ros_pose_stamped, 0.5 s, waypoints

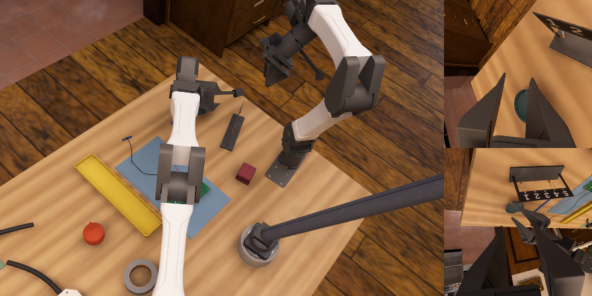R 233 -376 166, 39 40 -83, -55 82 13, 40. L 339 -301 69, 3 -73 -69, -42 61 -67, 34. Camera 19 404 907, 20 -54 -82, -82 -55 17
right_pose: {position: {x: 0.2333, y: -0.3758, z: 0.1663}, orientation: {x: -0.261, y: 0.920, z: 0.144, w: 0.256}}
right_gripper: {position: 0.0403}
left_pose: {position: {x: 0.3392, y: -0.3008, z: 0.0690}, orientation: {x: 0.204, y: -0.896, z: 0.389, w: 0.071}}
left_gripper: {position: 0.0339}

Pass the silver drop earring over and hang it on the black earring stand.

finished: true
